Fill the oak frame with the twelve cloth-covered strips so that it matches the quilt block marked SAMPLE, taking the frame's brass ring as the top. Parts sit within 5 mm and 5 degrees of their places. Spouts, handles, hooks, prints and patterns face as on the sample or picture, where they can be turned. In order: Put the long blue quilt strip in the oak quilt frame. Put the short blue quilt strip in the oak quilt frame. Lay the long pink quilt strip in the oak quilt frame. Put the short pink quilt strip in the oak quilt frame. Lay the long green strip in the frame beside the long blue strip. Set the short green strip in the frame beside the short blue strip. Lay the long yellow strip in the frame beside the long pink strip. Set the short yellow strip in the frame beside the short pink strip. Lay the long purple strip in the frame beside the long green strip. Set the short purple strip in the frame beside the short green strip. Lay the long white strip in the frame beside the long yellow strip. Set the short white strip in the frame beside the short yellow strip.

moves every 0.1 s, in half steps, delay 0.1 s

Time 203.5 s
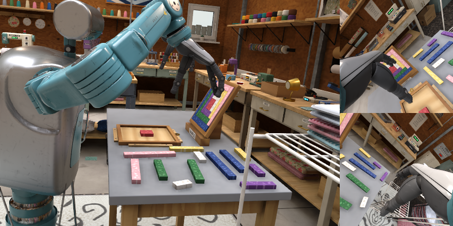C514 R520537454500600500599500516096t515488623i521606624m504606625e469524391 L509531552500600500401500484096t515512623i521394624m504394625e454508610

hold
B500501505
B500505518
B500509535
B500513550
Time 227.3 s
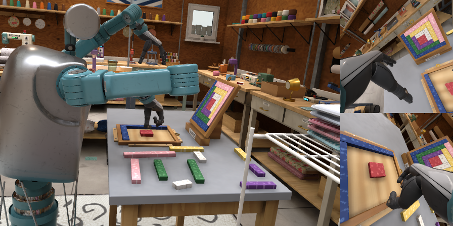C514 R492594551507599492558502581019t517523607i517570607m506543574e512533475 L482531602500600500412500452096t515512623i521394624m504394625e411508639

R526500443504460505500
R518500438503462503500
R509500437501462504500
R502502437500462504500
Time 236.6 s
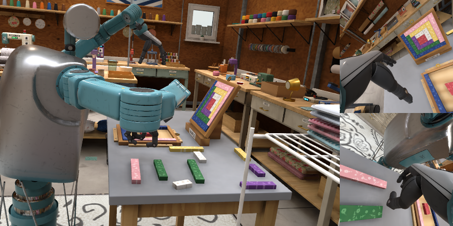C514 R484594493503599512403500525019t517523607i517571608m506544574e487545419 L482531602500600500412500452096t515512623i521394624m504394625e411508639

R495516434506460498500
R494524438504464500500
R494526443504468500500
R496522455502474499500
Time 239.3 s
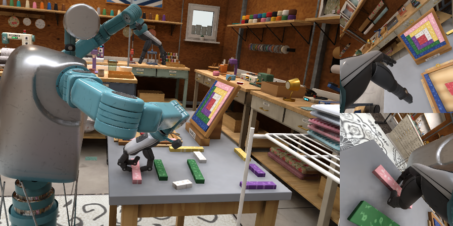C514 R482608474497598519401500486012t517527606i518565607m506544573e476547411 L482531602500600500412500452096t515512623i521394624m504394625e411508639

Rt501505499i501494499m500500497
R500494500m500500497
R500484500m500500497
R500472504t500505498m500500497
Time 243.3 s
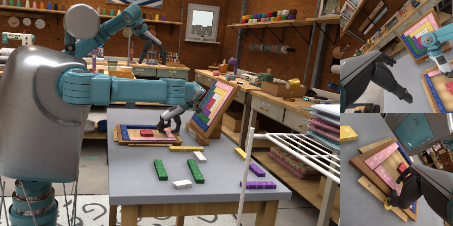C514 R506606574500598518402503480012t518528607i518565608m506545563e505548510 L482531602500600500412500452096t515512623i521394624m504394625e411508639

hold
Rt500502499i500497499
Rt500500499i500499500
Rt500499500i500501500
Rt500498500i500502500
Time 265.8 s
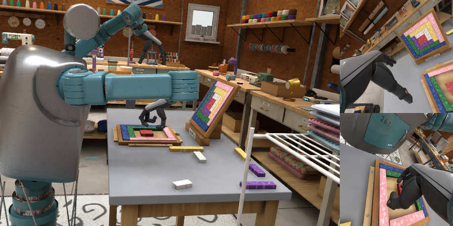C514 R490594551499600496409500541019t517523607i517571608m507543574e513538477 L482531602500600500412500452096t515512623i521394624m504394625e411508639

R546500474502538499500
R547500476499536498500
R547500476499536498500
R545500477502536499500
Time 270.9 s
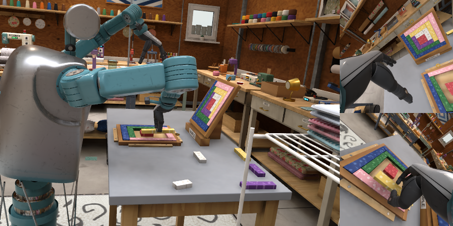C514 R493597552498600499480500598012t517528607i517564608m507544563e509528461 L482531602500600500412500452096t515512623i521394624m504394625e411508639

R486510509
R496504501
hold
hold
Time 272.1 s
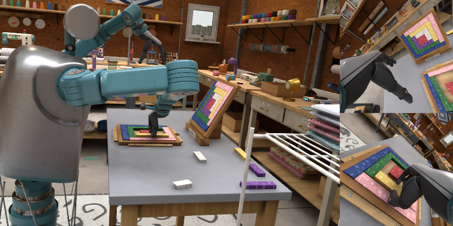C514 R489603555494600500478499598012t517528607i517564608m507544563e511531465 L482531602500600500412500452096t515512623i521394624m504394625e411508639

R500504496
hold
hold
hold
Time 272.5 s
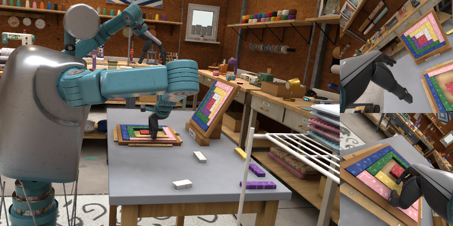C514 R489605554494600500478499598012t517528607i517564608m507544563e511531465 L482531602500600500412500452096t515512623i521394624m504394625e411508639

Rt500504498i501494497m500501499
Rt500501499i500498499m500501500
Rt500499500i500501500m500499500
Rt500498500m500499501
Rt500497500i500502500
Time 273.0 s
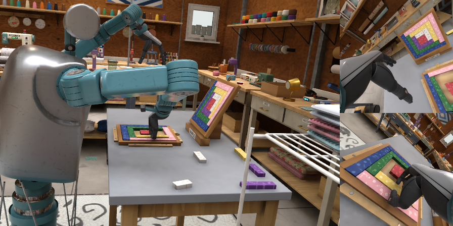C514 R489605554494600500478499598012t517527607i517565608m507544563e511531465 L482531602500600500412500452096t515512623i521394624m504394625e411508639

Rt499495500i499506499m500500504
Rt499497500m500500506
Rm500499507
R500498500m500500506
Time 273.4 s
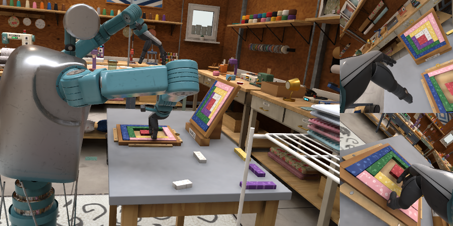C514 R489604554494600500478499598019t517523607i517570608m507544568e511531465 L482531602500600500412500452096t515512623i521394624m504394625e411508639

R500490500m500500505
R502478499
R512466491500506500500
R523460481498516501500
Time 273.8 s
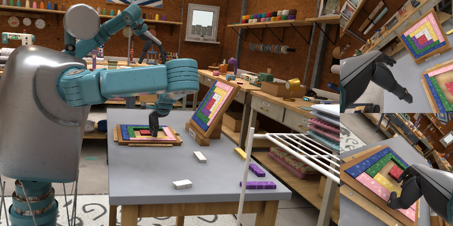C514 R490601554494600500479499598019t516523607i517571608m507543574e510530464 L482531602500600500412500452096t515512623i521394624m504394625e411508639

R539462468499526503500
R553472459499532503500e483490442
R562486456500536504500e482496445
R566496459501538504500e483500449
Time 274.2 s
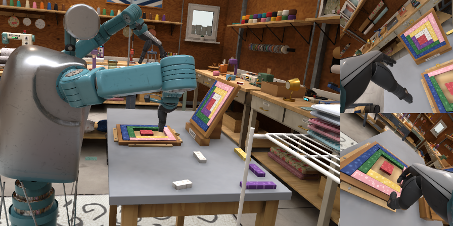C514 R499594547493600500499500600019t516523607i517571608m507543574e508527455 L482531602500600500412500452096t515512623i521394624m504394625e411508639

R566500460501538502500
R567500462499538503500
R570500465499538503500
R572500469501538502500
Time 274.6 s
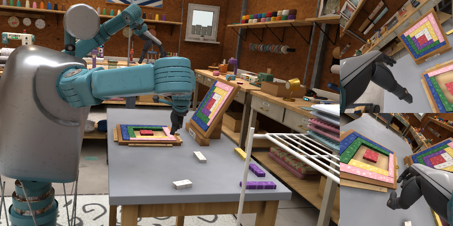C514 R513594538490599503527499596019t516523607i517571608m507543574e504528445 L482531602500600500412500452096t515512623i521394624m504394625e411508639

R572500471501536502500
R573500473501538502500e496516484 Le500500500
R573500477501538502500e500516494
R574500481501538502500e501502502
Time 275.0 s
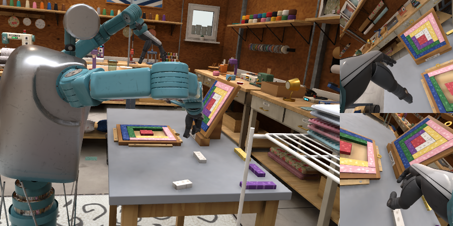C514 R529594532490599507553500585019t516523607i517571608m507543574e502531440 L482531602500600500412500452096t515512623i521394624m504394625e411508639

R575500485503538501500
R576500487503538501500
R578504490501538502500
R577500495503538501500
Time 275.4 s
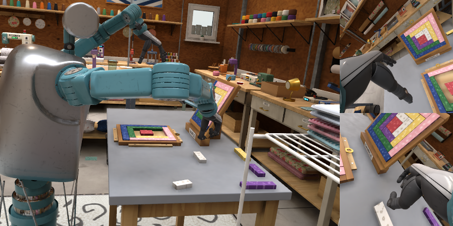C514 R545594529490599511574500567019t516523607i517571608m507543574e503531442 L482531602500600500412500452096t515512623i521394624m504394625e411507639

R576498497503538501500
R575500500503538501500e517496541
R576510504502538499500e517496547
R575518506502536499500e518506549
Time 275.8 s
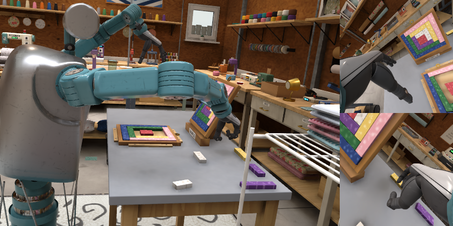C514 R562595529492599515590501543019t516523607i517571608m507543574e506531448 L482531602500600500412500452096t515512623i521394624m504394625e411508639

R569522508502534499500e518510553
R558524508502530499500e514510550
R544522509502522499500
R528518507502514499500
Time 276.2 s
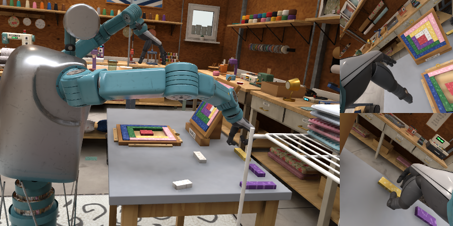C514 R576599531496598518598500521019t516523607i517571608m507543574e510533460 L482531602500600500412500452096t515512623i521394624m504394625e411508639

R514512503502508499500
R504504500
hold
hold
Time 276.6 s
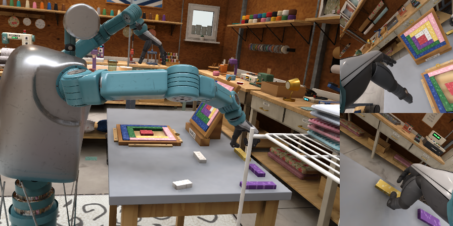C514 R578601531497598519599500516019t516523607i517571608m507543574e511535463 L482531602500600500412500452096t515512623i521394624m504394625e411508639

R500516500
R499532498
R499532498497500499500
R500522500
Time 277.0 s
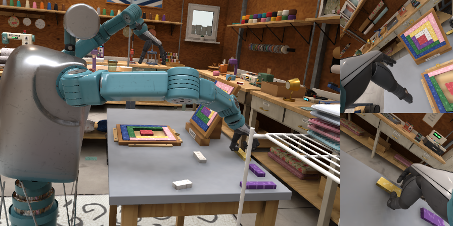C514 R578605531497598519599500516019t516523607i517571608m507543574e511536464 L482531602500600500412500452096t515512623i521394624m504394625e411508639

R500510500500500500500
hold
R500500500
hold
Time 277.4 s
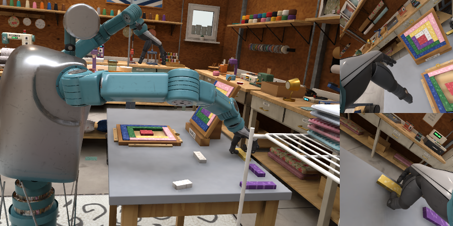C514 R578607531497598519599500516019t516523607i517571608m507543574e512537464 L482531602500600500412500452096t515512623i521394624m504394625e411508639

Rt501503499i501497500
Rt501505499i501495500
hold
Ri500495500
Rt500502500i500495500
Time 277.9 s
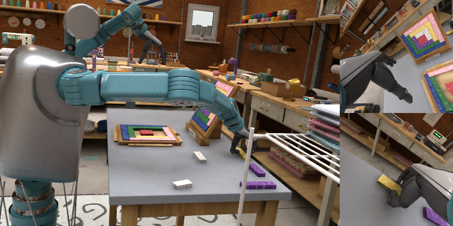C514 R578607531497598519599500516013t517527606i518566608m507543574e512538464 L482531602500600500412500452096t515512623i521394624m504394625e411508639

Ri500495500
Rt500499500i500499499
Rt500502499i501497498m500500498
Rt500504498i501496497m500500497
Rm500500497
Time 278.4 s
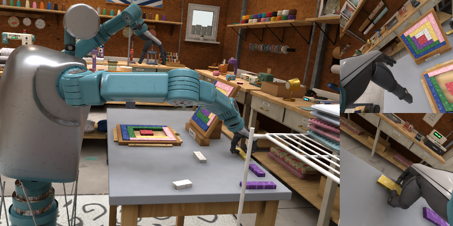C514 R578607531497598519599500516012t517527606i518564608m507544573e512537464 L482531602500600500412500452096t515512623i521394624m504394625e411508639

R500500500t500505498i501494498m500500497
R500490500m500500497
R499478498i501493498m500500497
R494464496m500500497
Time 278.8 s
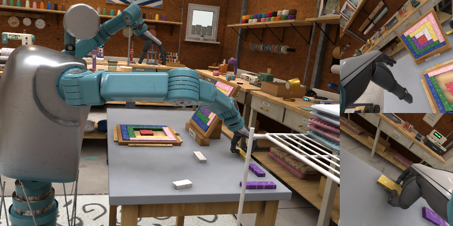C514 R578606531497598519599500516011t517528607i518565608m507544569e511537464 L482531602500600500412500452096t515512623i521394624m504394625e411508639

R482458492
R460460483m500500497e485466459
R437468474500498500500
R415474478m500500497
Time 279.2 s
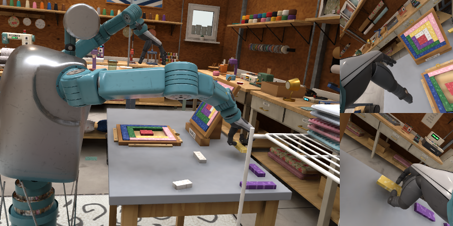C514 R572598529497598519599499516011t517528607i518565608m507544566e510532458 L482531602500600500412500452096t515512623i521394624m504394625e411508639

R403478487
R398486501501498502500
R399496514m500501499e490490478
R402502528e498488501
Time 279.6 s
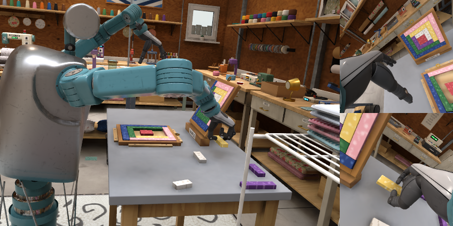C514 R552594527497598519598499517011t517528607i518565608m507544563e505529446 L482531602500600500412500452096t515512623i521394624m504394625e411508639

R404502540501498502500e504488518
R407500549e511486536
R411500554e516484549
R416500561501498502500e518484566
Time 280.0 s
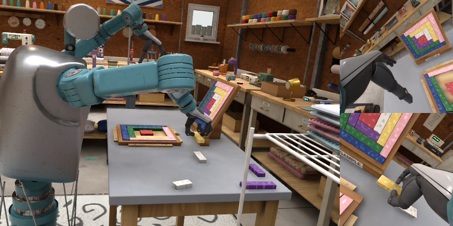C514 R531594536497598520598499518012t517528607i518565608m507545563e506527449 L482530602500600500412500452096t515512623i521394624m504394625e411508639

R423502567e516486577
R426502572e514490591
R430502575503498501500e507490600
R434502580e503492599
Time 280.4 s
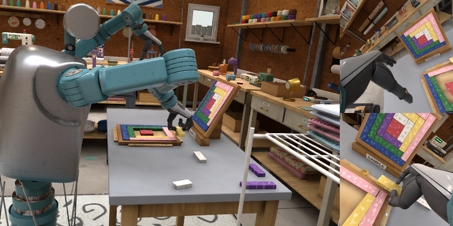C514 R515594550496598520598500519012t517528607i518565608m507545563e509524466 L482531602500600500412500452096t515512623i521394624m504394625e411508639

R441506582e496496604
R448514579
R457520569500498500500
R471520553
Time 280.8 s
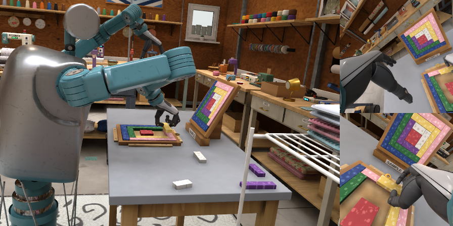C514 R502596567496598521598500520012t517528607i518565608m507545563e509523488 L482531602500600500412500452096t515512623i521394624m504394625e411508639

R483518534
R491510516
R498504505
hold
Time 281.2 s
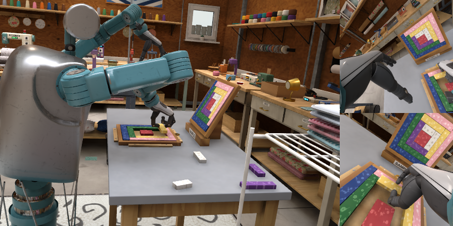C514 R499600574496598521598500520012t517528607i518565608m507545563e507526498 L482531602500600500412500452096t515512623i521394624m504394625e411508639

hold
R499506498503500501500
R499510498
R499512498
R500512500
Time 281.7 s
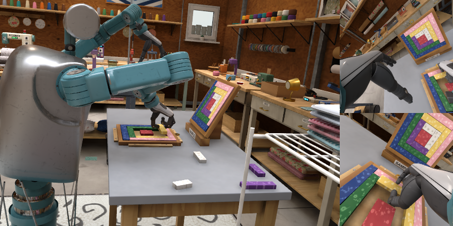C514 R499601574495597522598500520012t517528607i518565608m507545563e508527497 L482531602500600500412500452096t515512623i521394624m504394625e411508639

R500514500
R500512500e496498508
R503510501e498498505
R505506502
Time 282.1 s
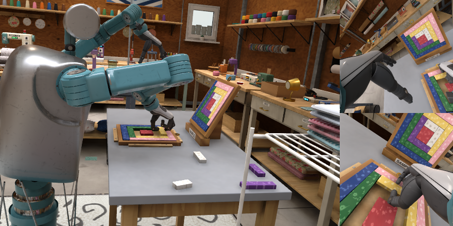C514 R499603574495597522598500520012t517528607i518565608m507545563e508529498 L482531602500600500412500452096t515512623i521394624m504394625e411508639

hold
R502502499
hold
hold
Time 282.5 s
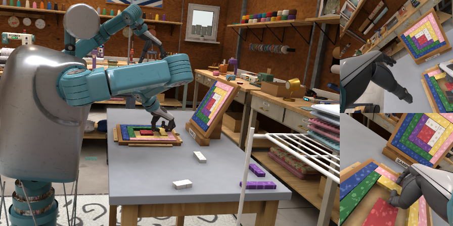C514 R500604574495597522598500520012t517528607i518565608m507545563e508529498 L482531602500600500412500452096t515512623i521394624m504394625e411508639

Rt500503498i500495498
Rt500501499i500498499
Rt500499500i500501500
Rt500498500
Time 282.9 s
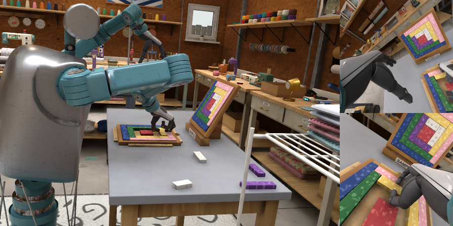C514 R500604574495597522598500520012t518528607i517565608m507545563e508529498 L482531602500600500412500452096t515512623i521394624m504394625e411508639

Rt500497500i500502500
Rt499495500i499506499m500499504
Rt499497500m500499506
Rm500500507
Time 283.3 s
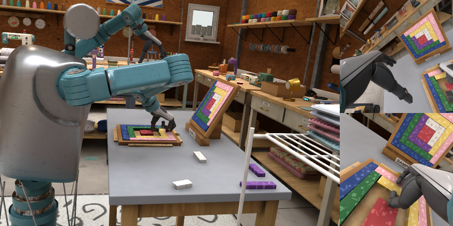C514 R500604574495597522598500520017t517524607i517569608m507544565e508529498 L482531602500600500412500452096t515512623i521394624m504394625e411508639

R500498500i500501500m499500506
R500488500m499500505
R503478497499502498500m500500504
R511466483499508498500
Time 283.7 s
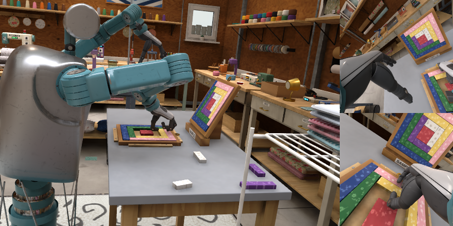C514 R500603574496597522598500520019t517523607i517571608m506544572e508528498 L482531602500600500412500452096t515512623i521394624m504394625e411508639

R522460466498514501500m500500501
R540464442496524501500
R553474425496532500500e505480445
R559486416496536500500e504482441
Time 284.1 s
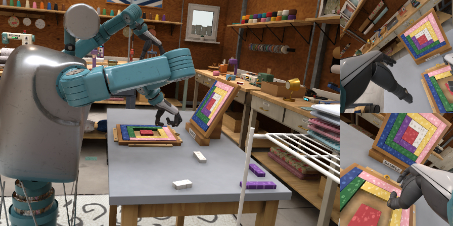C514 R506595564499598521600500506019t517523607i517571608m506544574e508524491 L482531602500600500412500452096t515512623i521394624m504394625e411508639

R560496414494536500500e504490441
R559500412494536500500
R561502411494538500500
R562500413494538502500
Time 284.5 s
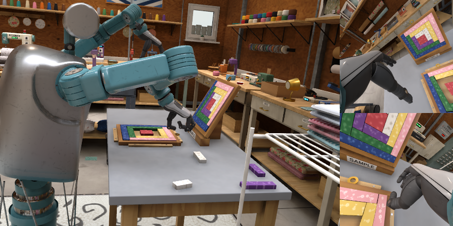C514 R519594546504598517598500480019t516523607i517571608m506544574e509522478 L482531602500600500412500452096t515512623i521394624m504394625e411508639

R562500413494538502500e497500446
R562500413494538502500
R562500415494538502500
R562500413494536502500
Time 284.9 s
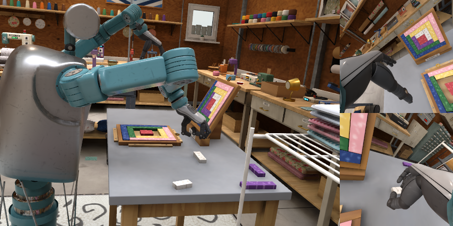C514 R533594527506599512588501453019t516523607i517571608m506544574e509523465 L482531602500600500412500452096t515512623i521394624m504394625e411508639

R562500413494536502500e495506457
R562500413494538502500e491504463
R562500413495538504500e492508467
R562500413495536504500e493510470
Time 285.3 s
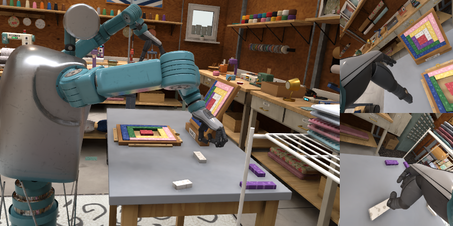C514 R546594508506600507572500431019t516523607i517571608m506544574e507525455 L482531602500600500412500452096t515512623i521394624m504394625e411508639

R562500413495536504500e496508478
R562500413497538503500e497512486
R562502413497538503500e498510490
R562510413497536503500
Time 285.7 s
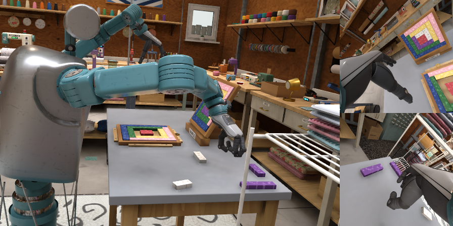C514 R559594489504600503550501413019t516523607i517571608m506544574e506528450 L482531602500600500412500452096t515512623i521394624m504394625e411508639

R562520413497536503500
R558524421497534503500e510534511
R550524433497528503500
R535522451498520501500
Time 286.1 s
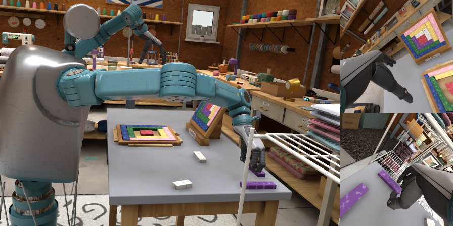C514 R571598471500600501526501403019t516523607i517571608m506544574e508532451 L482531602500600500412500452096t515512623i521394624m504394625e411508639

R524518468500514500500
R512510485
R503504497
R500500500
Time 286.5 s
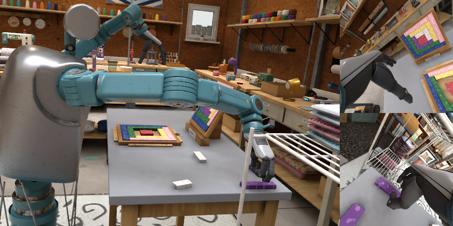C514 R576601465500600501518501402019t516523607i517571608m506544574e509537454 L482531602500600500412500452096t515512623i521394624m504394625e411508639

hold
R500502500
R500516500498502501500
R500530500
R501530502
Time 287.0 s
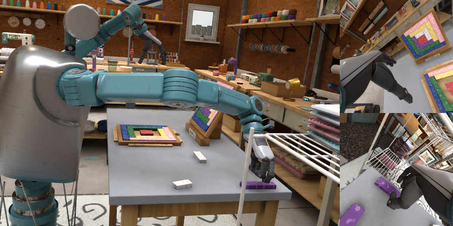C514 R576603464500600500517500402019t516523607i517571608m506544574e509537454 L482531602500600500412500452096t515512623i521394624m504394625e411508639

R500522500
R500510500499500498500
hold
hold
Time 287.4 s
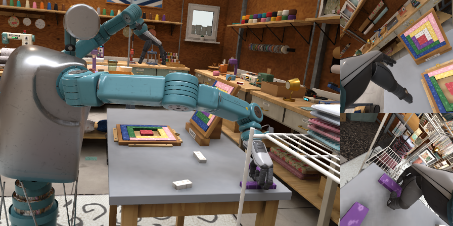C514 R576608465500600500517500401019t516523607i517571608m506544574e510540455 L482531602500600500412500452096t515512623i521394624m504394625e411508639

Rt500503500i500497500
Rt501505500i501495500
hold
Ri501495500
Rt500502500i500495500
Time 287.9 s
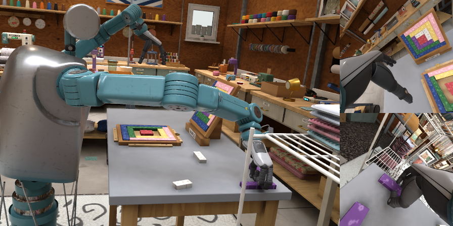C514 R576608465500600500517499401013t517527607i518567608m506544574e510540455 L482531602500600500412500452096t515512623i521394624m504394625e411508639

Rt500497500i500499500
Rt500500499i500499499m500500499
Rt500503498i500497498m500500497
Ri500496498
Rm500500497
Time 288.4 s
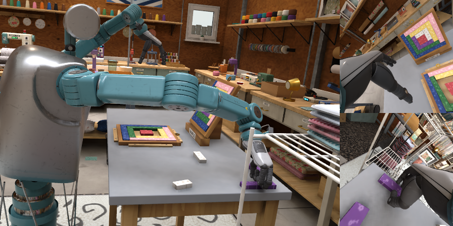C514 R576608465500600500517500401012t517527606i518565607m506544572e510540455 L482531602500600500412500452096t515512623i521394624m504394625e411508639

Rt500503499i501495499m500500497
R500490500t500504499m500500497
R498478501t500504498i501494498m500500497
R495466504500496500500t500505498i501493497m500500497
